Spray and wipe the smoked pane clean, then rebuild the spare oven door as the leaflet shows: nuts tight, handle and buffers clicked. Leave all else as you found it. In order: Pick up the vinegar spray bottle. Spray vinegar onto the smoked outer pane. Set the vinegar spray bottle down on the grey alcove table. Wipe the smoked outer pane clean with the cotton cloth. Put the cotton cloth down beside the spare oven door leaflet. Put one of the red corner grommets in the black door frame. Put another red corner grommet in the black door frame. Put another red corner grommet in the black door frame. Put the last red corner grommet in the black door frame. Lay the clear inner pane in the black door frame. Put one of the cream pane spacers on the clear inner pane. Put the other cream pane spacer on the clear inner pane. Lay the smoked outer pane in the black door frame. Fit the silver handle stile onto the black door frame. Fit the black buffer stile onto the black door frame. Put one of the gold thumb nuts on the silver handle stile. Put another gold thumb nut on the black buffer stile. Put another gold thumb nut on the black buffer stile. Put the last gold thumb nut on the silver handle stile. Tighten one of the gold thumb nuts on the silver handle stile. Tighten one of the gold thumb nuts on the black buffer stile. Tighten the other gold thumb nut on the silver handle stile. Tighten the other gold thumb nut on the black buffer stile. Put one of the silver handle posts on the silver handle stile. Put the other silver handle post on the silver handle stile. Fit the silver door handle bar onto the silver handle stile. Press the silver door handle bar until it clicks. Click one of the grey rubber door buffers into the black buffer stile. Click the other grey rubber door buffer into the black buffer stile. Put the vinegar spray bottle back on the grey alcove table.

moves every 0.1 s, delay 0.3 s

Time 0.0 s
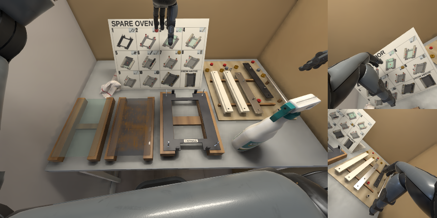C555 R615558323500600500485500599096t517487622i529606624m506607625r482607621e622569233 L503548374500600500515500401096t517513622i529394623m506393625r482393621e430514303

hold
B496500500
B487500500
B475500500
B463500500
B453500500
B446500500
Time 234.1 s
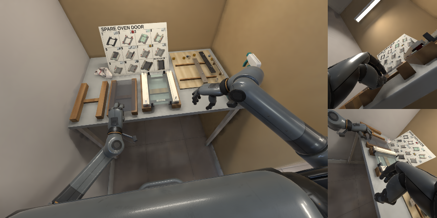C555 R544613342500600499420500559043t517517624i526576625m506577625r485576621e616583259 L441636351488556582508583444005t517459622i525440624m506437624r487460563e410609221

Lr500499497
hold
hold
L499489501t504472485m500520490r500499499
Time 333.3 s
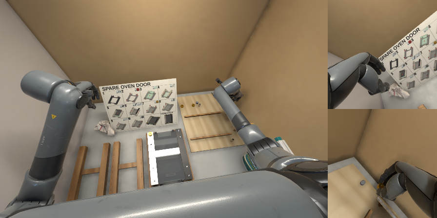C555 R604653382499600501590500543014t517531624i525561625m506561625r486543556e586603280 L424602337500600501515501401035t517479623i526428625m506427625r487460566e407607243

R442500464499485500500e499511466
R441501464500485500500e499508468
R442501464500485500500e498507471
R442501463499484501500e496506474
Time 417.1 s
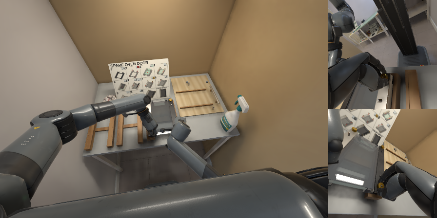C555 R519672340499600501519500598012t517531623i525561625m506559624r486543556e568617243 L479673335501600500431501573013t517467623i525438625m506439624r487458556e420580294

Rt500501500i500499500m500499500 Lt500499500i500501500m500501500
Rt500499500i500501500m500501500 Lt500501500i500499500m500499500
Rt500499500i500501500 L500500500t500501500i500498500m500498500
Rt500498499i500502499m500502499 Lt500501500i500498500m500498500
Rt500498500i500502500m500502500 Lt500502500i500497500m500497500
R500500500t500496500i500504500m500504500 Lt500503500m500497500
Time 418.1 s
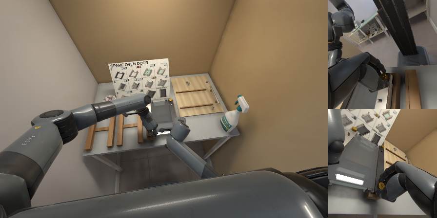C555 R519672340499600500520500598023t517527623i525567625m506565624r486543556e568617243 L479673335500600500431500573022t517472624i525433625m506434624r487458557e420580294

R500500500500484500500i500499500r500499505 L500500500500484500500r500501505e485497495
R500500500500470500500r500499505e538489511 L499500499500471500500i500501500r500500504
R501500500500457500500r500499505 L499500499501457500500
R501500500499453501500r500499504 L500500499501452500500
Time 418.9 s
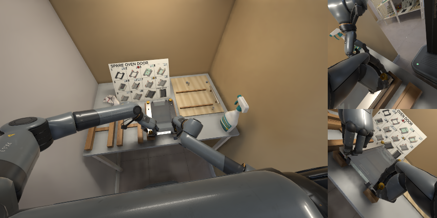C555 R518673340500600500447500585023t517527623i525567625m506566624r487541565e593607257 L479673335500600500400500506022t517473624i525434625m506434624r487460566e403577286

R501499500500467500500r500500501 L501500498501467499500
R501499500499467501500 L502499498501467499500
R502500501499465500500 L501500499501465500500
R502500501499463500500 L501501501501462501500
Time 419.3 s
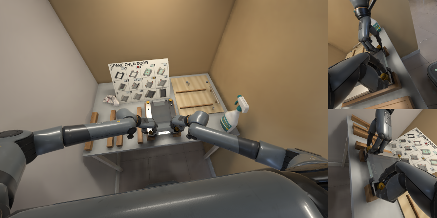C555 R518673339500600500412500547023t517527623i525567625m506566624r487540566e604591276 L479672334500600499410500456022t517473624i525434625m506434624r487460566e396584273

R501500501499460500500 L500501501501459501500
R500499500499455500500m500501501 L499500501501454501500
R499499499498450500500 L499500500501449501500
R499499500498447500500 L500500500501446501500
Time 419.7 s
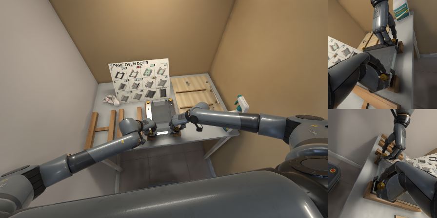C555 R520673339501600501400501493023t517527623i525567625m506566624r487540566e601578295 L480672334501600499447500415022t517473624i525434625m506434624r487460566e404603253

R499499501499448500500i500499499 L500501500501448501500e558521483
R499500501499457500500 L500501500501458502500e542510499
R499500500499470499500 L500500500500470502500e524504509
R499500499499485499500 L500500500500484501500
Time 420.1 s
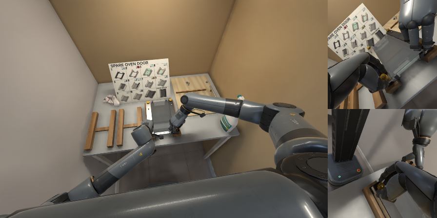C555 R519673340500600501433500426023t517527623i525567625m506567625r487540566e586581306 L479673335502600500522500402022t517473624i525434625m506434624r487460566e427616240

R499499500500495499500
hold
L500499499
Rt500502500i500498500m500496499 Lt500497500i500505499m500503500
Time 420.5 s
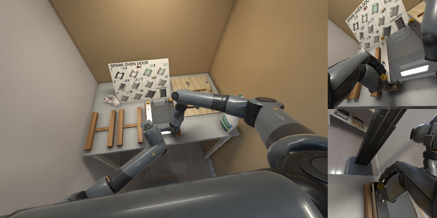C555 R519673340500600500456500410023t517527623i525567624m506567625r487540566e580581309 L479673334501600501548500412022t517473624i525434625m506434624r487460566e434617242

Rt500504500i500496500m500494499 Lt500495500i499507499m500504500
Lt500495500m500504500
Rt500503500i500496500m500495500 Lt499500500i500499500m500505500
Rt500499500i500501500m500501500 Lt500498499i500501500m500501500
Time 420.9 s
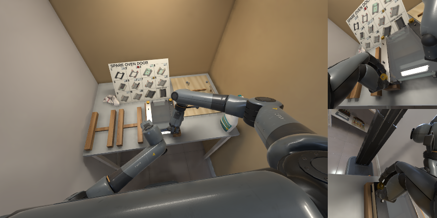C555 R519673340500600500456500410019t517528623i525565624m506563624r487540566e579581309 L479672334501600501548500412018t517471624i525437625m506436624r487460566e433617242

Rt501506499i500497499m500498499r500500499 Lt501490497i500505498m500503498r500500499
R500500500t501514496i499493498m500494497r500500497 Lt502485495i499509497m500505497r500500497
Rt501513496i499493498 Lt501486496i499508498
R500500499500503500500i499493498r500500497 L500500500500502500500m500505498r500500497
R500500499500512500500m500494498r500500497 L500500500500512500500r500500497
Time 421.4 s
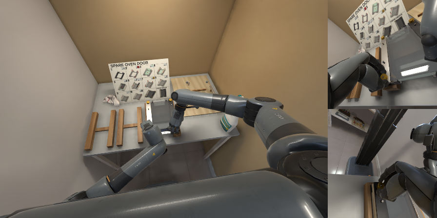C555 R519673340500600500456500410016t517530623i525564624m506562624r487540566e579581309 L479672334501600501548500412015t517469623i525438624m506438624r487460566e433617242

R500500499500524500500 L499500500500525500500e471493501
R500500499500539500500t502512497r500500497 L499500500500539500500t502486496m500506498r500500497
R500500499500549500500t503514496i499493498 L499500500500549500500t502484495i499509497e446479513
R501500499500552501500t503516495i499492498m500493497r500501497 L499500500500552499500t502482494m500507497r500499497
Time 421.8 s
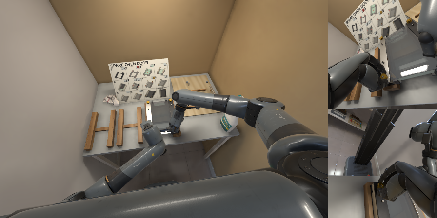C555 R519673340501600500445500417014t516531623i525563624m506560624r487540562e583581307 L479673334500600500536500407014t517469623i525438625m506438624r487460562e427616242

R501501500501551501500t503518494m500492496e534492475 L500500500500551499500t502481494i499510496
R501501499501547500500r500501498e527499473 L500500500500547499500r500499498
R501501499500542501500i499491497m500492497r500501498e520512467 L500500500499542499500r500499499
R500500499500538501500 L500500500499538500500
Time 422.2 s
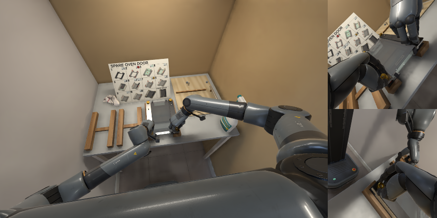C555 R519673340501600499403501474013t516532623i525563624m506560624r487541559e599579297 L479673335500600501465501406013t517468623i525438625m506439624r487459559e405604251

R499500499501533501500 L500500500499533500500
R499500499501529501500 L500500500499529499500
R499500499501527500500 L500500501499527499500
R499501499501527500500 L499500501500527500500e513465538
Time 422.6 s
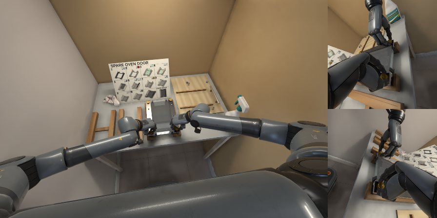C555 R519673339500600498406501534013t516532623i525562624m506560624r487542556e605586282 L479673334500600501417501444013t517468623i525438624m506439624r487458557e396585271

R499500499501528500500 L499500501500528501500e515485523
R499500499501530499500 L500500501499529501500
R499501500500530499500 L500500501499530500500e516515504
R499500500500535500500 L500500501499535500500
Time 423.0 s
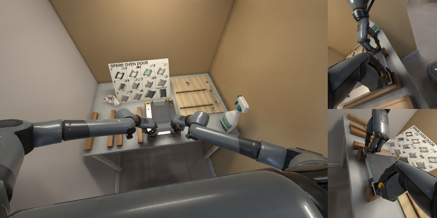C555 R519673339499600499428500569013t516532623i525562624m506560624r487542556e600600265 L479673335500600501402501482013t518467623i525438624m506439624r487458557e400572286

R499500500501545499500 L500500501499545500500t500483494r500499499
R499500500501546499500 L500500501499546500500
R499500500500538499500 L500500500499537500500
R499500500500524499500 L501500500500524500500
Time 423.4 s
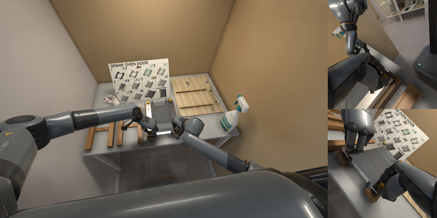C555 R519673340499600499472500596013t516532623i525562624m506560624r487542556e583613249 L479673335500600501405500532013t518467623i525437624m506438624r487458557e410578291

R500500500500511499500 L501500500500511501500
Lt500489497i499508498m500505498
Rt504517495m500492496r500501500
hold
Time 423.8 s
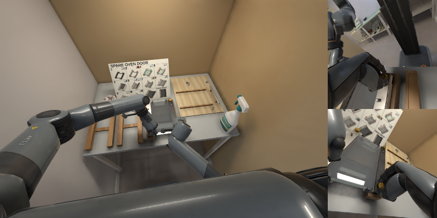C555 R519673340499600500519500598013t516532623i525562624m506560624r487542556e569617244 L479673335501600500431500572013t517467623i525438624m506438624r486457556e420579294

Rt502509498i500496499m500496498 L500500500t500494498i500504499m500502499
Rt499500500i500499500m500500501r500499500 Lt500499500i500499500m500500501
Rt499499500i500501500m500501501 Lt500501500m500499500
Rt500499500i500502500m500502500 Lt500501500i500498500m500498500
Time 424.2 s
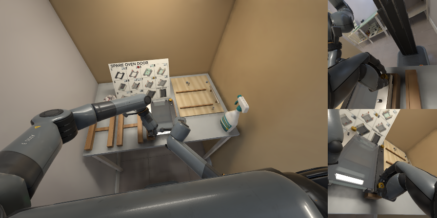C555 R519673340499600500520500598013t517531623i525562624m506560624r486543556e569617244 L479673335500600500431500573014t517468623i525438624m506438624r486457556e420579295

Rt500499499i500502499m500502499 Lt500501500i500498500m500498500
Rt500499500i500502500m500502500 Lt500501500i500498500m500498500
Rt500499500m500502500
Rt500499500i500500501
Rm500503500r500499503 Lt500502500r500501504
Ri500501500r500499505 Lm500499500r500503506
R500500500500494500500i500501500r500499508 L500500500500494500500i500499500r500502507
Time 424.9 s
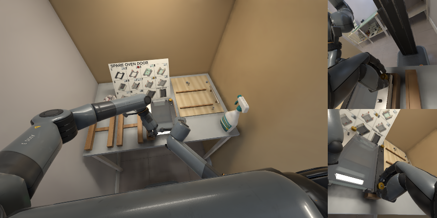C555 R519673340499600500520500598020t516528623i525566625m506564625r487542556e569617244 L479673335500600500431500573020t517471624i525434625m506435624r486457556e420579295

R500500500500483500500t501499501m500501500e523495505 L500500500500483500500r500501506e484497495
R500500500500469500500r500500505 L499500500500469500500r500500504
R500500500500456501500r500500502 L500500499500456500500r500500503
R500500499500453501500e556472533 L500500499500453499500e463492480
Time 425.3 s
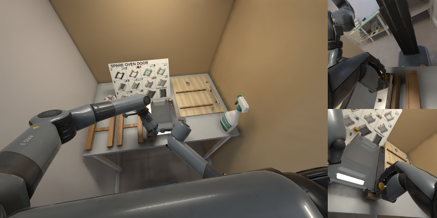C555 R519673340500600500508500600022t516528623i525566625m506566625r487541564e573616245 L479673335500600500423500564022t517472624i525434625m506434624r487460564e417579294

R501500499500458501500 L500500499501459499500
R501500500499464501500 L500500500501464499500
R501500501499466500500 L501500499500466499500e481504481
R501500501499467500500 L501500498500468499500e484521470
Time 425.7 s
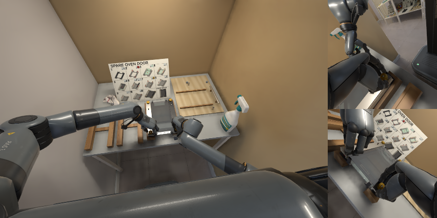C555 R519673339500600500446500584023t517527624i525566625m506566625r487541566e595606258 L479673335499600500400499505022t517472624i525433625m506434624r487460566e403576287

R500499500499469501500 L501500498501469499500
R501499500499469501500 L501500498501469499500
R502500501500467500500 L501500499501466500500
R502500502500464500500e491470543 L501500500501463500500
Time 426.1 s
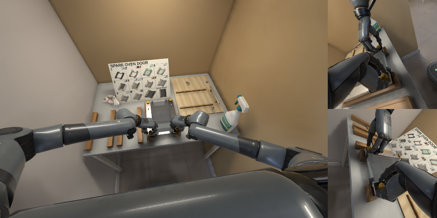C555 R518673339500600500413500548023t517527624i525566625m506566624r487541566e604591276 L479672334500600499409500458022t517472624i525433625m506434624r487460566e396582275

R501500501499461500500 L500500501501460500500
R500499500498456500500 L500501501501456501500
R499499500498450500500m500501501 L500501500501450501500
R498499500499447500500 L499501500501447501500e556533468
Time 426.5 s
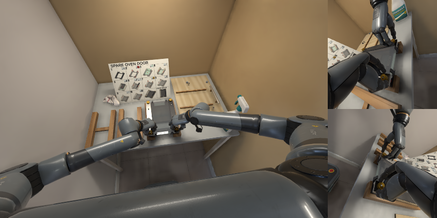C555 R520673339501600501400501497023t517527624i525566625m506566624r487541566e602578294 L479672335502600500445501417022t517472624i525433625m506434624r487460566e402601254

R499499501499447500500 L500500500500447501500
R499499501499456500500 L500500500500455501500
R499499501499468499500 L500501500500467501500e533507503
R500500500500482499500r500500501 L500500499501482502500
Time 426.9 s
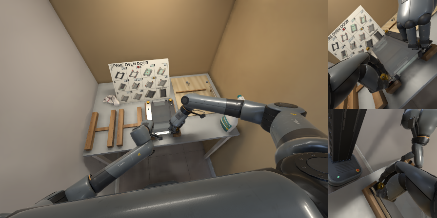C555 R519673340500600500431500428023t517527624i525567625m506567625r487541566e587580306 L479672335502600500518500402022t517472624i525433625m506434624r487460566e425615241

R499499500500493499500
L500500499500499501500
hold
Rt500503500i500497500m500497500 Lt500498500i500502500m500502500
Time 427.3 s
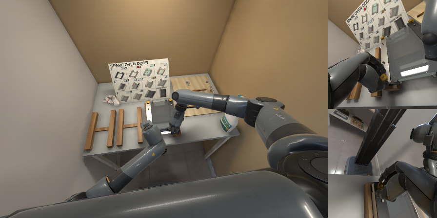C555 R519673340500600500456500410023t517527624i525567625m506567625r487541566e580581309 L479672334501600501547501412022t517472624i525433625m506434624r487460566e434617241

Rt500506500i499494500m500494500 Lt500495500i500505500m500504500
Rt500506500 Lm500504500
Rt500506500i500499500m500494500 Lt501500500i500505500m500504500
Rt500504499i500496499m500498499 Lt500501500i500501500m500504500
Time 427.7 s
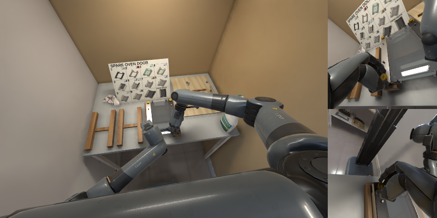C555 R519673340500600500456500410018t517529624i525564625m506564625r487541567e579581309 L479672334500600501548501412019t517471624i525435625m506436624r487460566e434617241

Rt501512496i499493498m500495497r500500498 Lt500495499i500503499m500501500
Rt502515495i499491497m500493496r500500497 Lt501487497i500506498m500503498r500500498
Lt501483495i499507497m500504497r500500497
R500500500500501500500t502515495i499490497r500500497 L500500500500501500500m500505498
R500500500500510500500r500500497 L500500500500510500500i499508498m500506498r500500497
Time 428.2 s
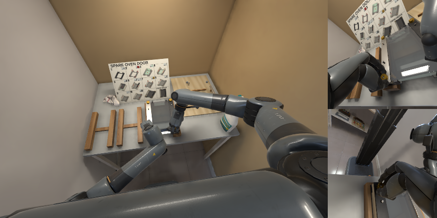C555 R519673340501600500456500410014t517531624i525563625m506561625r487541566e579581309 L479672335500600501548501412016t517470624i525437625m506439625r487460566e434617241

R500500499500522500500 L499500500500522500500r500500497e473494501
R500500499500536500500t502514496r500500497 L499500500500537499500t502484495
R500500499500548500500t502517495i499490497m500492497e538496478 L499500500500548499500t502482494i499510497m500507497r500500497
R500500499501552501500t503519494i499489497r500501497 L499500500500552500500t502480494m500508497
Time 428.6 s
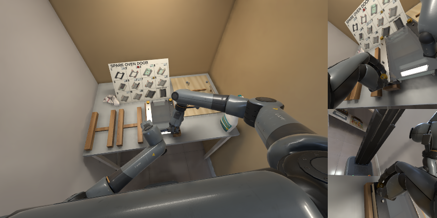C555 R519673340501600500447500415013t516532623i525563625m506561624r487541562e583581307 L479673334500600501538501407014t516468623i525438625m506439624r487459563e429616242

R501501500501552500500t503521493i499488496m500491496 L499500500500553500500r500499497e447464534
R501501500500548501500r500501498e528497474 L499500500499548499500
R501501499500542501500r500501498e521509469 L499500501499542499500r500499498
R500501499501539501500 L500500501500539499500
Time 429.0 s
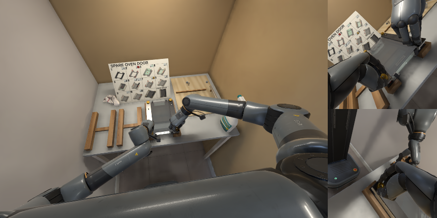C555 R519673340501600500405501470013t516532623i525562625m506560624r487541559e599579298 L479673335500600501468501405013t516468623i525438625m506439624r487459559e406605250

R499500499501535501500 L500500501500535500500
R499500499501531501500 L500500501499531500500m500508496r500499499
R499501499500530500500 L499500501499530500500e506457546
R499501499500530500500 L498501501499530500500e513472535
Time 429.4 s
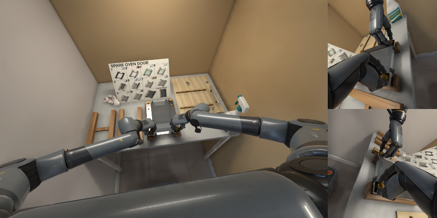C555 R519673339500600499405501532012t516532623i525562625m506560624r486542556e605585283 L479672334501600501418501442013t516468624i525438625m506439624r487458557e396587270

R499500499501531500500 L498500501499531500500
R499500499501533500500 L499500501500533500500e517504513
R499500500500535499500 L500500501500535500500
R499501500500542499500t505521493m500492497 L500500501499542500500
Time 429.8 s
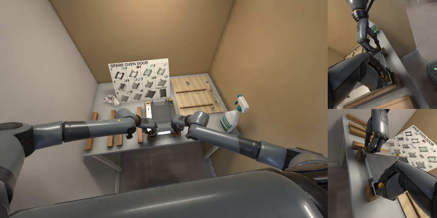C555 R519673339499600499429500571012t516532623i525562625m506560624r486542556e600600265 L479673335500600501401500484013t516468624i525438625m506439624r486457556e400574285

R499501500500548500500 L500500501499548500500
R500500500500543500500 L501500501499542500500
R499500500500531499500 L501500501499531500500
R499500500500517499500 L501500500500517500500
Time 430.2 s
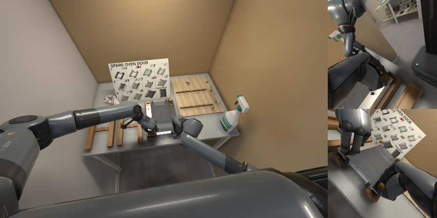C555 R519672340499600500481500598012t516532624i525562625m506560624r486542556e581614248 L479672335500600501409500541013t516467624i525438625m506438624r486457556e412578291

L501500500500506500500
hold
Rt503518495i499489497m500494498
Rt502511497i499493498m500497499 Lt502486495i499508497m500507497
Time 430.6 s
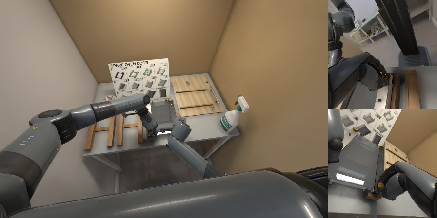C555 R519672340499600500520500598012t517532624i525562625m506560624r486542556e570617244 L479672335501600500431500572013t516467624i525438625m506438624r486457556e420579294

Rt501504499i500498499m500499499 Lt501495499i500503499m500502499
Rt500499500i500501500m500501500 Lt500501500i500499500m500499500
Rt500499500i500501500 Lt500501500i500498500m500498500
Rt500499500i500502500m500502500 Lt500501500i500498500m500498500
Rt500498500i500502500m500502500 Lt500501500i500498500m500497500
Rt500496500i500504500m500504500 Lt500503500i500497500m500496500
Rm500504500 Lm500498500
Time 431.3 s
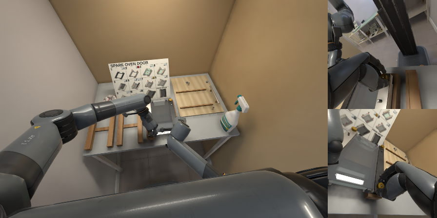C555 R519672340499600500520500598017t516529624i525564625m506562625r486542556e570617244 L479672335501600500431501573018t517470624i525436625m506437624r486457556e420579295

Lr500500501
Rt500500499i500500499r500499504 Lr500501505
R501500500500498500500r500498506 L500500500500498500500r500503506
R501500500500489500500i500499500r500498508 L499500500500489501500i500501500r500502507
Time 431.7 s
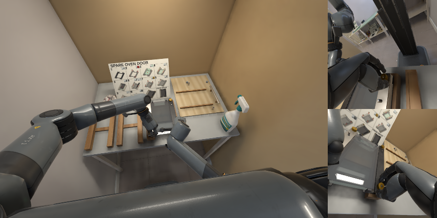C555 R519672340499600500519500598024t516526624i525568625m506566625r486542556e570617244 L479672335501600500431501573023t517473624i525433625m506434624r486457556e420579295

R500500500500476500500t500501500e530491508 L499500500500477501500m500500501r500501505
R500500500500462500500r500500504 L500500499501462500500r500500504e466496484
R501500500500453500500 L500500499501452500500
R500500499500455501500 L500500499500455499500
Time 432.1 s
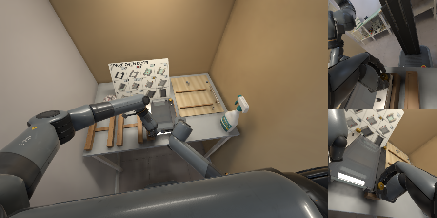C555 R519673340499600500501500600024t517526623i525567625m506566625r487540564e576615246 L479673335500600500420500559023t517473624i525433625m506434624r487460564e416579292

R500500499500461501500 L500500499500461499500
R500500500499464501500 L500500499500465499500
R501500501499466500500 L501500499501466499500e483513474
R501499501499467500500 L502500499501467499500
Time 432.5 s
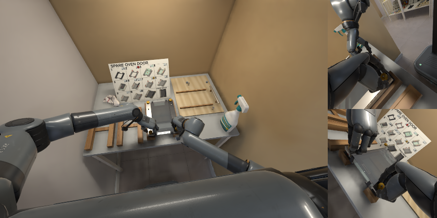C555 R518673339500600500440500580023t517527623i525567625m506566625r487540566e596604260 L479673335499600500400499498023t517473624i525434625m506434625r487460566e401577285

R501499500499467501500 L502500498501467499500
R501500501499466501500 L501500499501466500500
R502500502499465500500 L501500499501464500500
R502500502499463500500 L500500500501462500500
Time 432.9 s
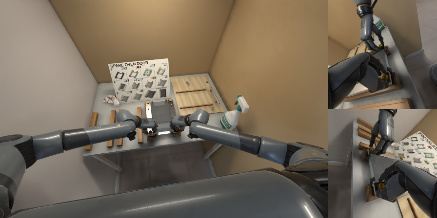C555 R519673339500600500408500540023t517527623i525567625m506566625r487540566e605588280 L479672334501600499414500450023t517473624i525434625m506434625r487460566e396586271

R501500501499458500500 L500501501501458500500
R499499499499452500500 L500501501501452501500
R498499499499449500500m500502501 L499501500501448501500
R499499500499447500500 L500500500500446501500e560526477
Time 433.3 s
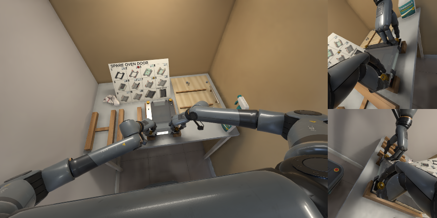C555 R520673340501600500401501484022t517527623i525567625m506565624r487540566e600578297 L479672334502600500455501411023t517473624i525434625m506434625r487460566e406605250

R499499501499453500500 L500500500500453501500
R499500502499463499500i500499499m500500499 L501500500500463502500e533507505
R499500501499477499500 L500501500500477502500e515502511
R498499500m500499500r500500501
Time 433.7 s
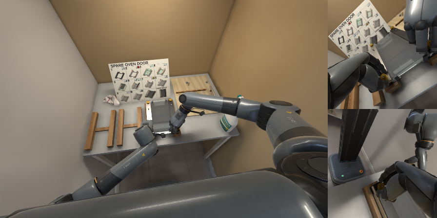C555 R519673340499600500438500421023t517527623i525567625m506567625r487540566e585580307 L479672335502600500529500404023t517473624i525434625m506434625r487460566e429617239

R499499499500498499500 L500500499500498501500
hold
Ri500501500 Lt500498500i500501500m500501500
Rt500504500i500497500m500495500 Lt500494500i499506500m500506500
